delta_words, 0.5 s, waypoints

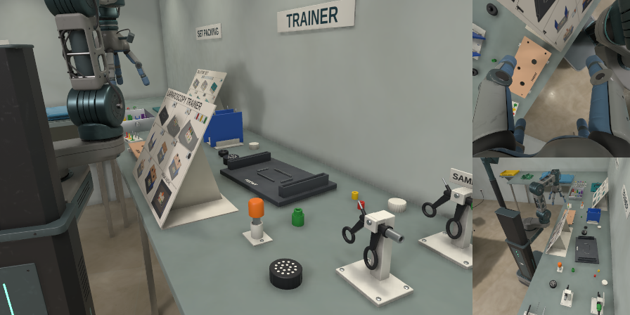R -393 102 1172, 0 100 0, -98 0 -19, 160, tips 0 -93 158, 93 0 158, 0 93 158, -93 0 158. Base. Camera 390, -1 30 95, 100 5 0

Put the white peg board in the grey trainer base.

R up 1 near 2 tipaway 0 B508500500
